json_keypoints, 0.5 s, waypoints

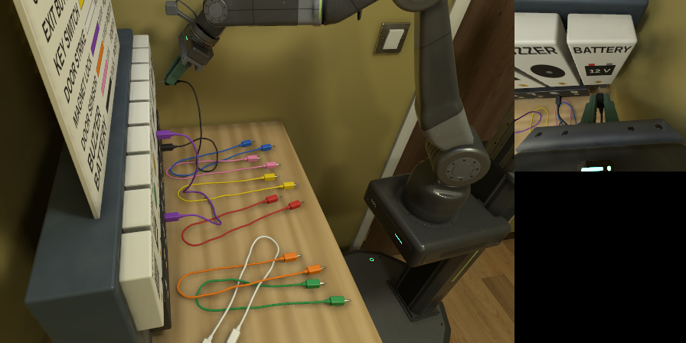R 686 -333 197, 58 -14 -80, -8 -99 12, 13. Camera 746 486 643, -26 -69 -68, -96 29 7
{"arm": {"points": [616.4, -316.3, 293.8, 686.8, -316.9, 195.3, 684.4, -349.2, 199.2]}}

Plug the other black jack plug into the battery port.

{"arm": {"points": [616.5, -314.9, 294.7, 686.4, -321.7, 196.9, 684.9, -341.5, 199.3]}}
